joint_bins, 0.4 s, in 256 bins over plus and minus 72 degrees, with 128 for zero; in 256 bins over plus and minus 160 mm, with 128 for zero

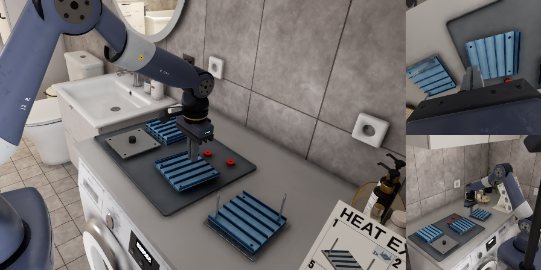R joints -8 44 75 0 61 -2, 564 75 128, -1 0 -100, -18 98 0, 3. Torso joints 588. Base. Camera 239 -547 618, 42 75 -51, 88 -47 5

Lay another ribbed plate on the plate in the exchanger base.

120 138 122 128 125 141 110 128 128 128 128
